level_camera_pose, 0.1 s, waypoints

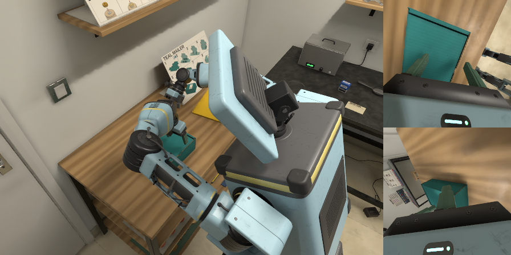R -119 885 963, -43 72 -54, 43 69 58, 0. L -61 875 788, 16 98 13, 84 -7 -54, 85. Base. Camera 1802, 1 72 70, 100 -1 0
R470721491457572446543569558000 L485719447516598513584493446085 B500500500

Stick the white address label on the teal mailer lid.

R483722498459579455536559572008 L483717447514598513590493457078
